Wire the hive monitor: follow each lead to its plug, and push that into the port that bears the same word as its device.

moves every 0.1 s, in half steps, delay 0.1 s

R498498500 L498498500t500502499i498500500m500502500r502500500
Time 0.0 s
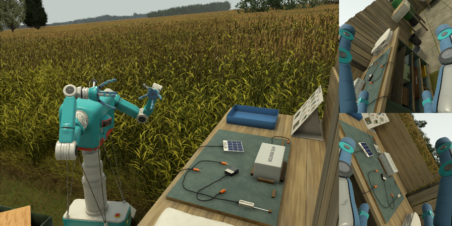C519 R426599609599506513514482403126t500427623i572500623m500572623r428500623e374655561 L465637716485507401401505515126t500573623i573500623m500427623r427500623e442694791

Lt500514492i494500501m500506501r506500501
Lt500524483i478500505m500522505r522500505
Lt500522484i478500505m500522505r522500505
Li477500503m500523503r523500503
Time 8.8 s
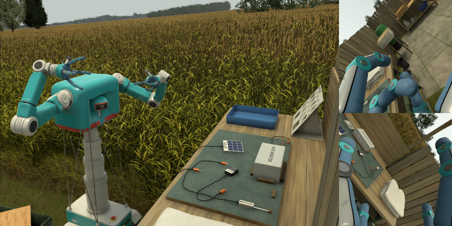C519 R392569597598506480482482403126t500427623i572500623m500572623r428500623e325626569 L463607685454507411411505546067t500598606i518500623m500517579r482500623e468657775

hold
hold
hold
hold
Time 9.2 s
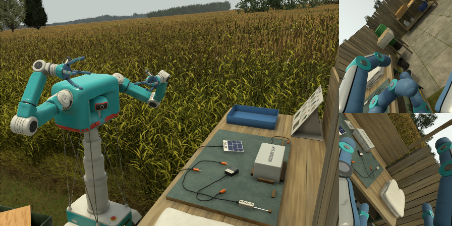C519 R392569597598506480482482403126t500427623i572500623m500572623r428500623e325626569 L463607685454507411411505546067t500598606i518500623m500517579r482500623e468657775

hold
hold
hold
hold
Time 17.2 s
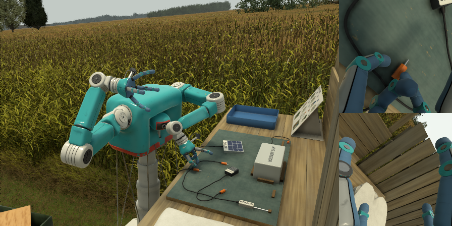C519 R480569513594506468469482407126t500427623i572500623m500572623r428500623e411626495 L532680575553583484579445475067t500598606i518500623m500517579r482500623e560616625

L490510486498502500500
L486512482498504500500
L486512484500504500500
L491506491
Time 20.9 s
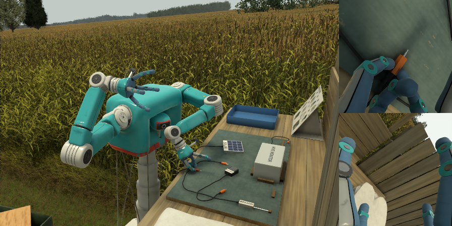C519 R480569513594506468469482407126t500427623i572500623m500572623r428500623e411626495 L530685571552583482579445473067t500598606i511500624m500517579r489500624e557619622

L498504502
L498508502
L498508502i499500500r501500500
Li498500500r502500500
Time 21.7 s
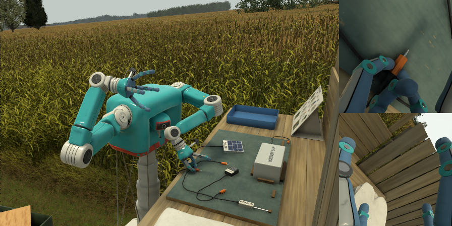C519 R480569513594506468469482407126t500427623i572500623m500572623r428500623e411626495 L530686571553583481578444473067t500598606i511500624m500517579r489500624e556620622

Li483500489
hold
hold
Lr516500491
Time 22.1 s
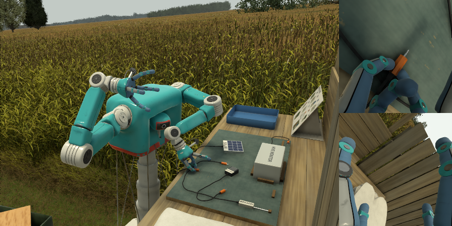C519 R480569513594506468469482407126t500427623i572500623m500572623r428500623e411626495 L530686571553583481578444473067t500598606i511500623m500517579r490500623e556620622

hold
hold
hold
hold
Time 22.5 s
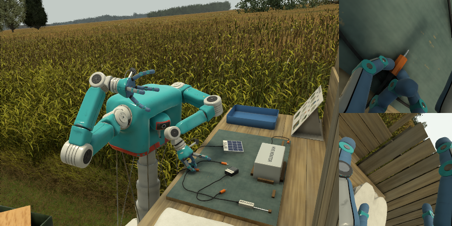C519 R480569513594506468469482407126t500427623i572500623m500572623r428500623e411626495 L530686571553583481578444473067t500598606i511500623m500517579r490500623e556620622

L500496502
L502486502
L507464505
L517444510
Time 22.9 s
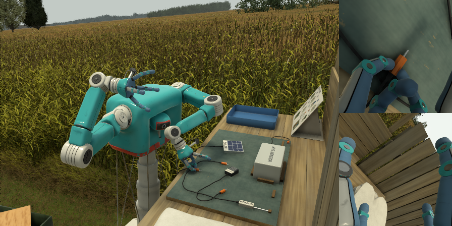C519 R480569513594506468469482407126t500427623i572500623m500572623r428500623e411626495 L530684571552583482579445472067t500598606i511500623m500517579r490500623e558618623

L538436520500502500500
L558436531
L573444539500502500500
L583456542500504500500
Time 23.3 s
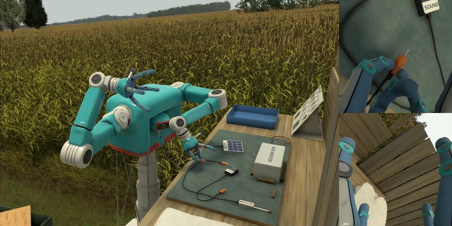C519 R480569513594506468469482407126t500427623i572500623m500572623r428500623e411626495 L538673575552583481578445472067t500598606i511500623m500517579r490500623e565611629

L589470543500504500500
L591480543500504500500
L593488544
L593496542500504500500
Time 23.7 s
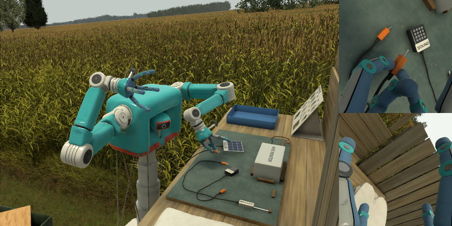C519 R480569513594506468469482407126t500427623i572500623m500572623r428500623e411626495 L557666584551583479578445470067t500598606i511500623m500517579r490500623e578606646

L594502538e534494586
L596510536500504500500
L594516532
L589522527500502500500
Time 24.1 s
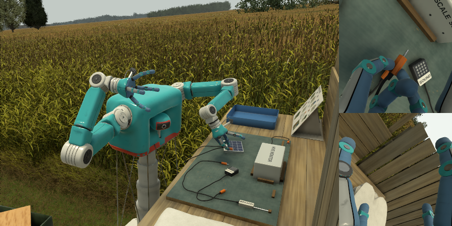C519 R480569513594506468469482407126t500427623i572500623m500572623r428500623e411626495 L578666592551583478577445468067t500598606i511500623m500517579r490500623e585605665

L578526519500502500500
L567530512500502500500
L552528503
L536524499
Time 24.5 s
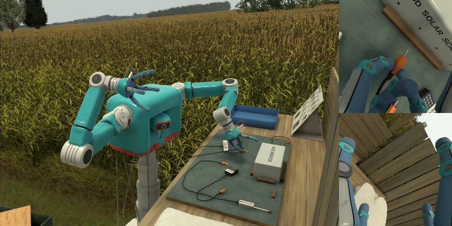C519 R480569513594506468469482407126t500427623i572500623m500572623r428500623e411626495 L597673597550584477576445466067t500598606i511500623m500517579r490500623e588610676

L523516497
L512510498
L504504499
hold
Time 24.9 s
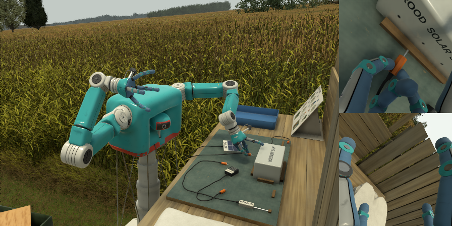C519 R480569513594506468469482407126t500427623i572500623m500572623r428500623e411626495 L602677597550583477576445466067t500598606i511500623m500517579r490500623e589612677

L498498500
hold
hold
L503496494500502500500
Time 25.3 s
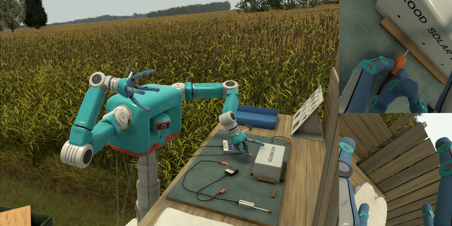C519 R480569513594506468469482407126t500427623i572500623m500572623r428500623e411626495 L601677596550583477576445466067t500598606i511500623m500517579r490500623e589612676

L506496487
L508496483e498492488
L508496483500502498500e498496486
L508494485e498498488
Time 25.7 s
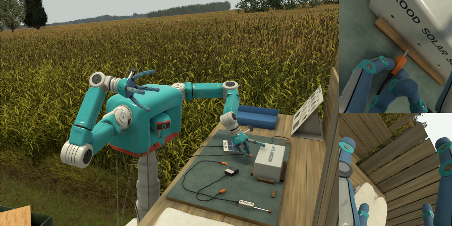C519 R480569513594506468469482407126t500427623i572500623m500572623r428500623e411626495 L603677594550584477576445465067t500598606i511500623m500517579r490500623e588612674

L508496487500502500500
L505496491
hold
hold
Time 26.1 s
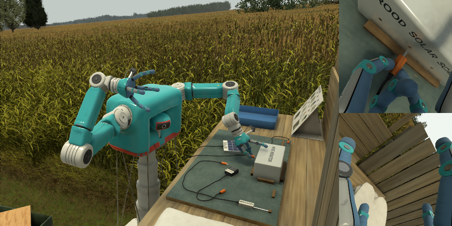C519 R480569513594506468469482407126t500427623i572500623m500572623r428500623e411626495 L605677591550583476575445464067t500598606i511500623m500517579r490500623e588612672

L498498502
hold
hold
L499498504
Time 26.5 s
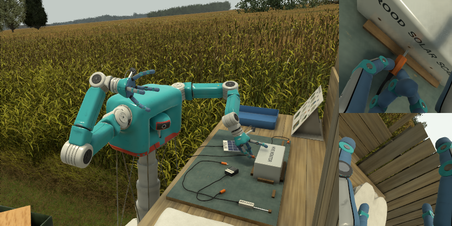C519 R480569513594506468469482407126t500427623i572500623m500572623r428500623e411626495 L605677591550583476575445464067t500598606i511500623m500517579r490500623e588612672

L502498502
L504496501
L507496497
L507496497
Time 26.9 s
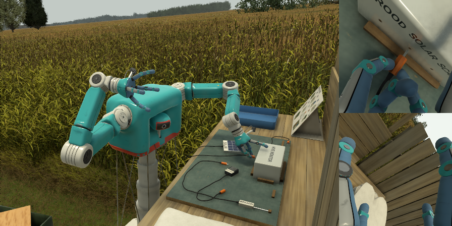C519 R480569513594506468469482407126t500427623i572500623m500572623r428500623e411626495 L605677591550583476575445464067t500598606i511500623m500517579r490500623e588612672

hold
L500498500
hold
hold
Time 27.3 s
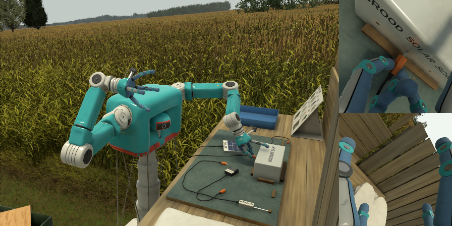C519 R480569513594506468469482407126t500427623i572500623m500572623r428500623e411626495 L606677591550583476575445464067t500598606i511500623m500517579r490500623e588612672

L502498500
L506498499
L507496497
L507496497
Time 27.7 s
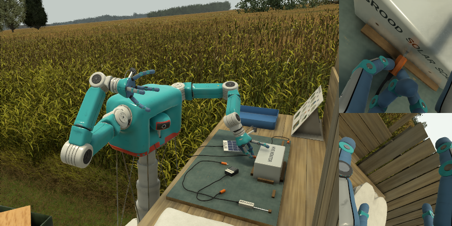C519 R480569513594506468469482407126t500427623i572500623m500572623r428500623e411626495 L607677591550583476575445464067t500598606i511500623m500517579r490500623e588612672

hold
L506498499
hold
hold
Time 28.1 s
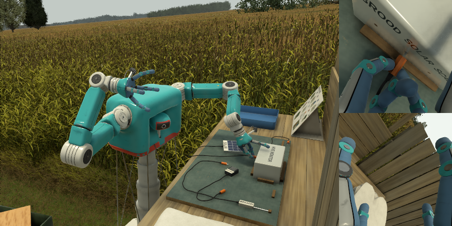C519 R480569513594506468469482407126t500427623i572500623m500572623r428500623e411626495 L607677590550584476575445464067t500598606i511500623m500517579r490500623e588612672

L508496497
L510496497
L513496496
hold
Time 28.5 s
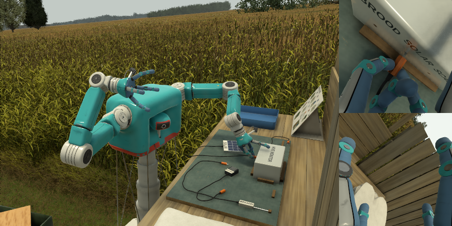C519 R480569513594506468469482407126t500427623i572500623m500572623r428500623e411626495 L607677590549584476575445464067t500598606i511500623m500517579r490500623e588612672

L504498501
L500496502
L500498502
hold
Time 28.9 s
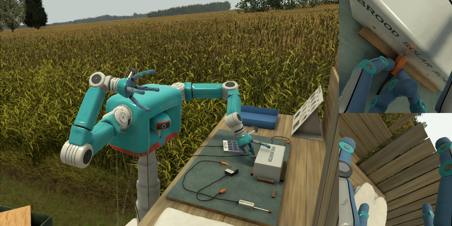C519 R480569513594506468469482407126t500427623i572500623m500572623r428500623e411626495 L608677590550583476575445464067t500598606i511500623m500517579r489500623e588612672

hold
Li500500499r500500499
Li509500500r491500500
hold
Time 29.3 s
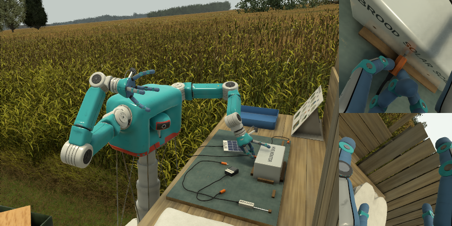C519 R480569513594506468469482407126t500427623i572500623m500572623r428500623e411626495 L608677590550583476575445464067t500598606i512500623m500517579r488500623e588612672

Li509500499r491500499
Li503500500r497500500
Li499500501r501500501
Lr503500501
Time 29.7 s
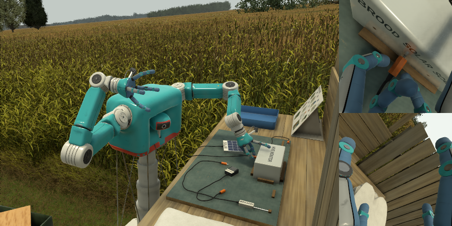C519 R480569513594506468469482407126t500427623i572500623m500572623r428500623e411626495 L608677590550583476575445464067t500598606i519500622m500517579r481500623e588612672

Li497500501
Li498500500
hold
hold
L491498505
